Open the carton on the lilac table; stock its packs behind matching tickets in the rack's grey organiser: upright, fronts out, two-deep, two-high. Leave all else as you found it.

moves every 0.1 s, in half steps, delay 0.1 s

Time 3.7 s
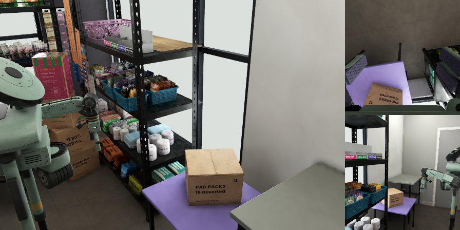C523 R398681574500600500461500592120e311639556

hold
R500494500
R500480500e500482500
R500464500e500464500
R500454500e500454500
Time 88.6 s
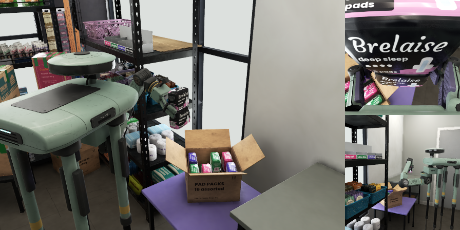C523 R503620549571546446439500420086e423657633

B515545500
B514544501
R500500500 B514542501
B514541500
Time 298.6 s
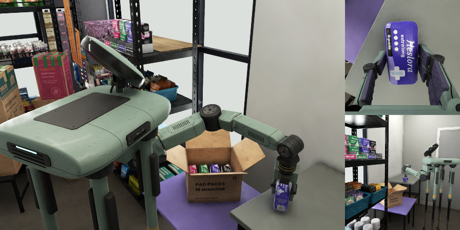C523 R608684482510597522591500460056e542627536

R490432524499514502500
R485454544501524503500
R481484555499532502500
R480506562498536504500
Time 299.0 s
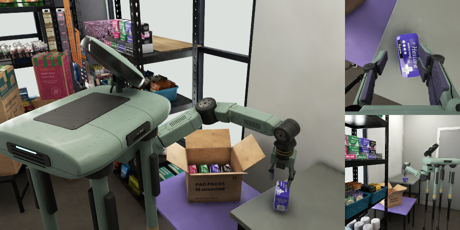C523 R606673488512597520585501448056e538621540

R477512567498538504500
R478512565498538504500
R477512567500538504500
R478512565498538504500
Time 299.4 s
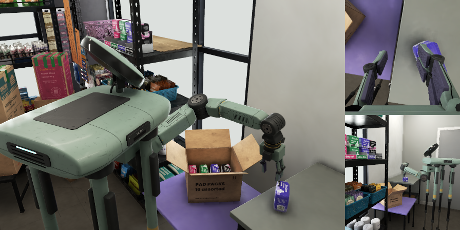C523 R601675502515598515567501426056e530622556

R478514565499538502500e458524564
R478512565499538502500
R478512565498538504500
R477512567500540504500
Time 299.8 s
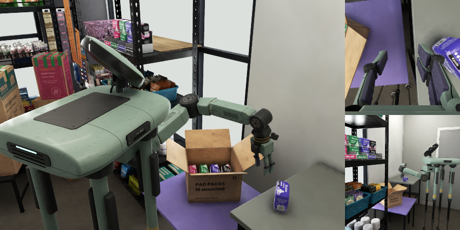C523 R596677516517598510543501410056e521626569

R476512564500538504500
R476512564498538504500
R477512567498538504500
R477512567499540502500
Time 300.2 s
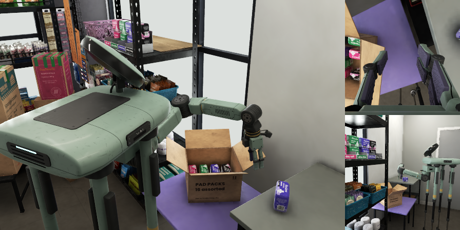C523 R591680530517599504516501401056e510631580

R476512564499538502500
R476512564500538504500
R478512565500538504500
R478512565501538503500
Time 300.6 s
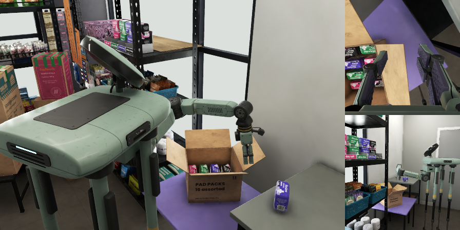C523 R586682544515599499488501401056e500636588

R477512567501538503500
R477512567501540503500
R478512565504538502500
R476512564504538502500
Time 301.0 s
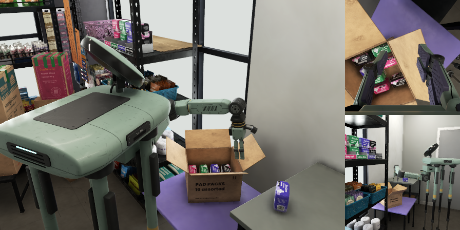C523 R581685558513599495460500408056e491641592

R475512566504538502500
R478512565504538502500
R477512567504538502500
R477510567503540504500
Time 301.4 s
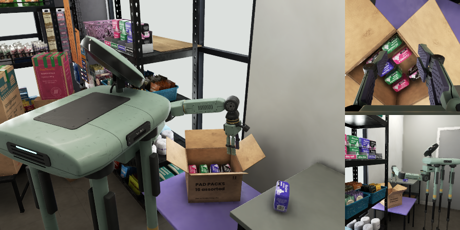C523 R576688573510599494436502423056e484644595

R476510564503538504500
R475512566504540502500
R478512565502538501500
R478512565502538501500
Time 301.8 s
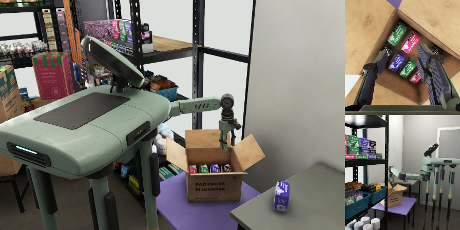C523 R571690589506600493415502448056e478647597

R475512566504538502500
R476512564504538502500
R478512565504538502500
R477514567504540502500
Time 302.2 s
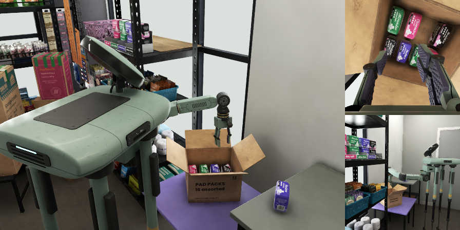C523 R566693603503600493403501474056e475648598

R476516564504538502500
R481538555504532502500
R487574538502522501500
R495604520502512501500
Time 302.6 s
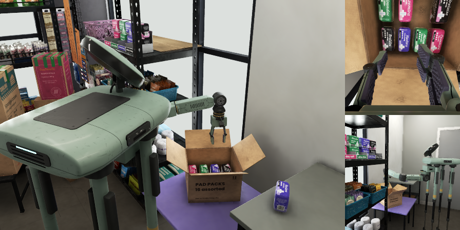C523 R562702614501600494400500497056e474652598

R499612506e497560501
R500610500e496564498
R500610500500500500500
R500594500
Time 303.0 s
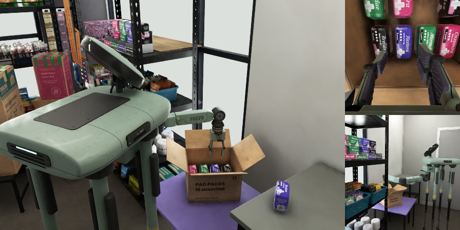C523 R561723615500600495400500499056e473662598

R498574499
R498546499
R500520500
hold
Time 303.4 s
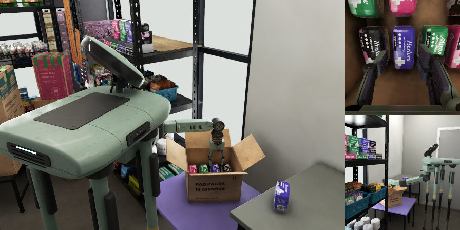C523 R561737615500600495400500499056e474670597

hold
hold
R500518500
R500536500500498500500
R501542498
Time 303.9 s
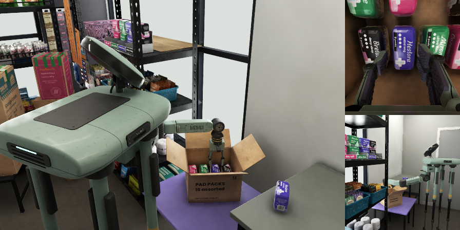C523 R561738615500600495400500499056e474671597

R501534498
R498532499
R500534500
R502532501
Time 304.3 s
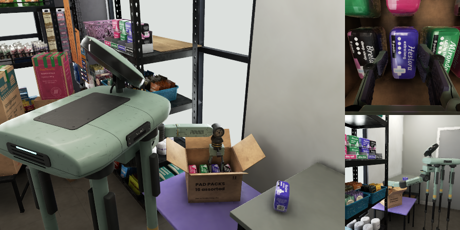C523 R561747615500600495400500498056e474675596

R500530500
R500518500
R500506500
hold
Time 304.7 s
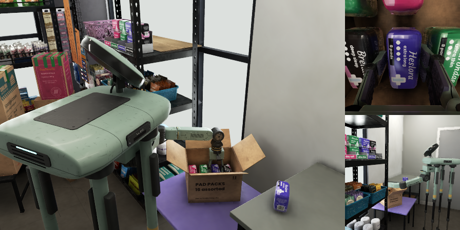C523 R561752615500600495400500498056e475677595

hold
R500500500500500500488
hold
hold
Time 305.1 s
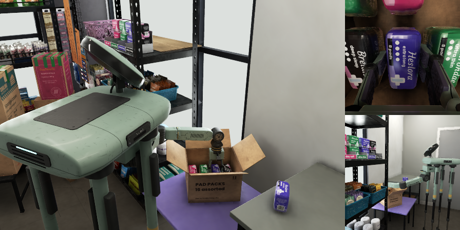C523 R561752615500600495400500498051e475677595

hold
hold
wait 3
R500486500
R500462500
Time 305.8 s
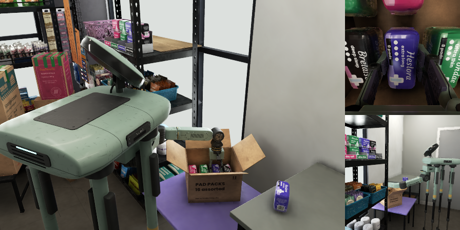C523 R561752615500600495400500498045e475677595

R500436500
R500418500
R500404500e492460507
R500394500
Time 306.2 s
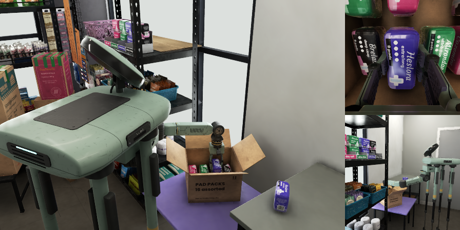C523 R561740615500600495400500498045e473671597

R500390500
R500386500
R500390500
R500388500
